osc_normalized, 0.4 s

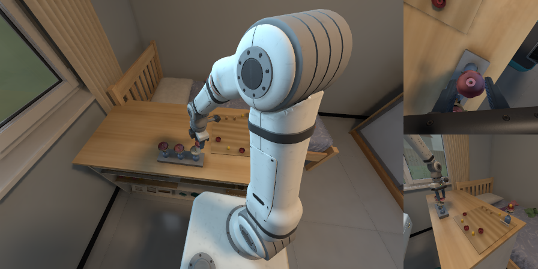R 385 244 174, 0 -1 -100, -81 -59 1, 45. Base. Camera -3 164 757, 60 11 -79, 17 -98 0

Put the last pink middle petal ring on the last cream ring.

[-0.014, 0.028, -0.006, -0.006, -0.016, 0.002, 0.37, 0.000, 0.000, 0.000]
